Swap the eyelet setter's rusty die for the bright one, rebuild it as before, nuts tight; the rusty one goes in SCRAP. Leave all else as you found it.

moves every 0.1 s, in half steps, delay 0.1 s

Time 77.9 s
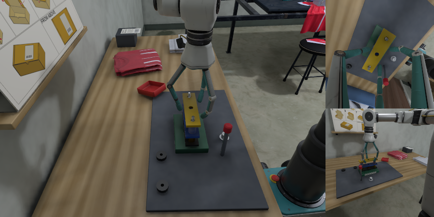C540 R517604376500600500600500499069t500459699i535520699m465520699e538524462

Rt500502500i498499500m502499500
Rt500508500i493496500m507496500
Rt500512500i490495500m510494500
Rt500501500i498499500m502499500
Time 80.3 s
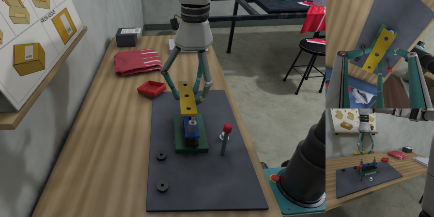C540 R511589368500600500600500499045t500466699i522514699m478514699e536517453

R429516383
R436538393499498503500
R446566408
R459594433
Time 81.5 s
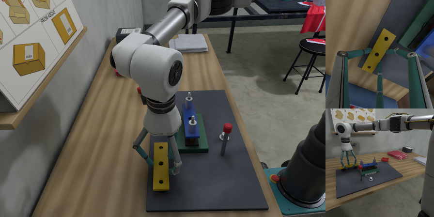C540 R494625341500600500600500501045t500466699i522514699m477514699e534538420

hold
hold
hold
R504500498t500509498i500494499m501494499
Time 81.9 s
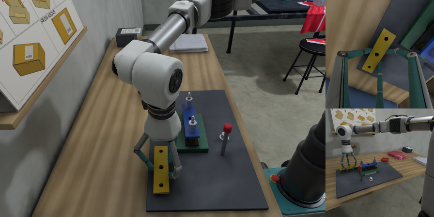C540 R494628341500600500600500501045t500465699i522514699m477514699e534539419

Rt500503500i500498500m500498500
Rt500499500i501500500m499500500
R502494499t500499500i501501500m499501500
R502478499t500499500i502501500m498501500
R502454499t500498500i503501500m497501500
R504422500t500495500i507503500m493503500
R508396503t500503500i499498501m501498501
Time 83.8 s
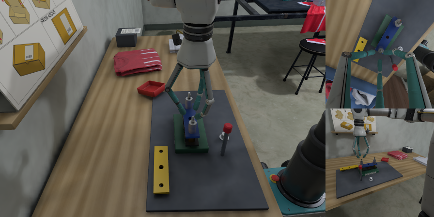C540 R514596362500600500600500499029t500477699i517510699m483510699e535520448

R504502498500500500500
hold
hold
R502514499
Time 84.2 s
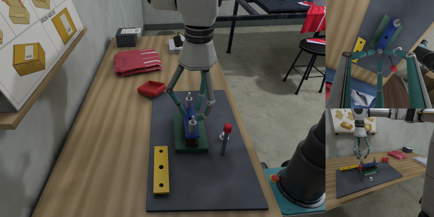C540 R514597362500600500600500499034t500476700i520512699m480511700e535521449

R501534497
R501558497
R501570497
R504566498
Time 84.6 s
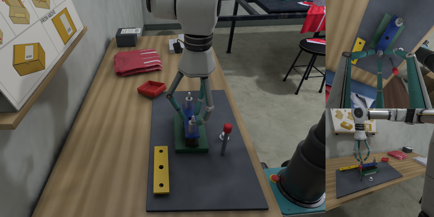C540 R514602362500600500600500499034t500476700i520512699m480511700e535523449

R502552499t500503500i498499500m502499500
R504534498t500509500i493496500m507496500
Rt500503499i497498499m503498499
R502508499t500507498i492495498m509495498
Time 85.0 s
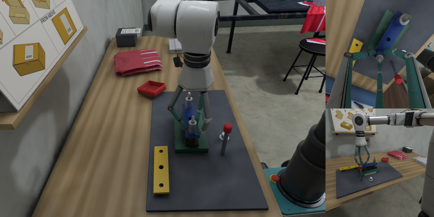C540 R514611362500600500600500499023t500482700i516509699m484509700e534528449

Rt500505500i497498500m503498500
Rt500503501m502499501
Rt500500499i497498499m503498499
Rt500504497i491495496m509495496
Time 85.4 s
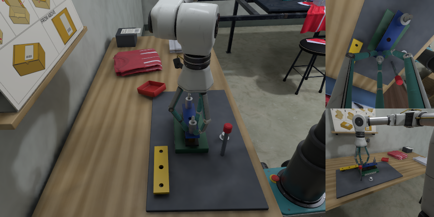C540 R514611362500600500600500499019t500485700i514508699m486508700e534528449

Rt500506497i491495496m510495496
Rm509496497
hold
R503486496t500505499
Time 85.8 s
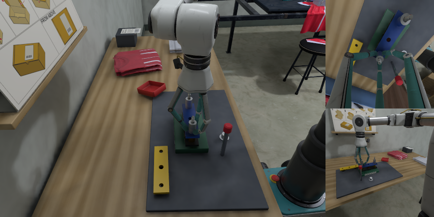C540 R514612363500600500600500499017t500485698i513507698m487507699e534528449

R503462496
R503428496
R502394499
R503370501
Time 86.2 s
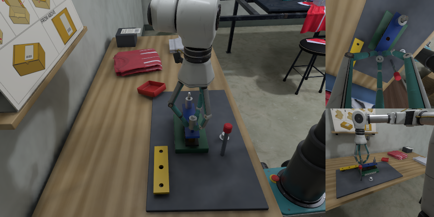C540 R514605362500600500600500499017t500485698i513507698m487507699e535526449

R506358504
R524376522
R552416555e521456563
R580458584e529474595
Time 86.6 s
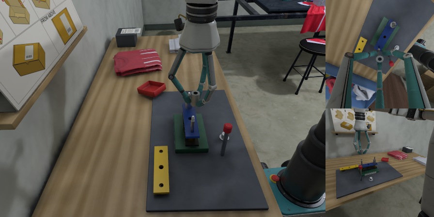C540 R516585364500600499600500499017t500485698i513507698m487507699e536516450

R596486605
R598508609
R595532603
R584564589
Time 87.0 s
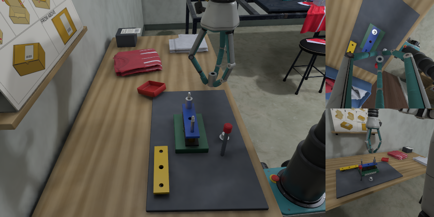C540 R530583380499600499600501499017t500485698i513507698m487507699e541513466

R569594571
R551618551
R533634533
R519642517e505568515
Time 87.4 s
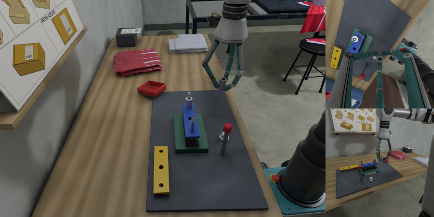C540 R540598392500600499600500499017t500485698i513507698m487507699e546520479

R512644506e500568504
R507632501e498562496
R504612500
R504580498i491497498m509497497
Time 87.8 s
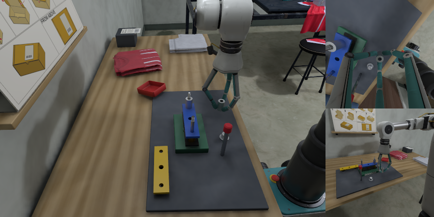C540 R542620393500600500600500499017t500485698i513507698m487507699e546531481

R504552498
R504526498
hold
R501502497
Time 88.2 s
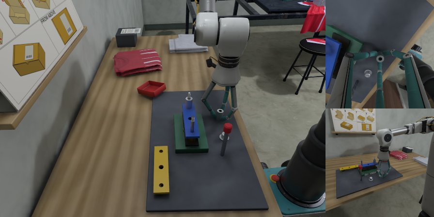C540 R542629394500600500600500499017t500485698i513508699m488507699e546537480

hold
hold
R502498499
hold
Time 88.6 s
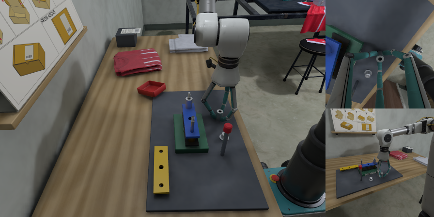C540 R542629393500600500600500499017t500485698i513508699m488507699e546537480

Ri490496496
hold
hold
R502498499
